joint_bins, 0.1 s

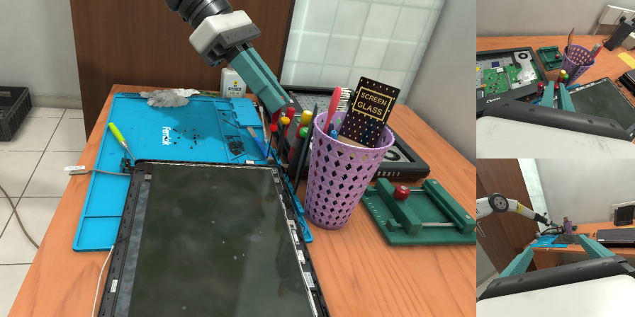R joints 19 40 1 123 86 77 13, 562 -24 256, 30 95 -7, 95 -30 1, 110. L joints 38 66 -17 49 78 32 -87, 788 689 127, 78 15 -61, 21 -98 4, 11. Camera 1041 243 343, -48 69 -54, 77 62 12

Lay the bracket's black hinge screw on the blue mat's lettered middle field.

128 128 128 128 128 128 128 255 126 123 129 139 136 111 130 0
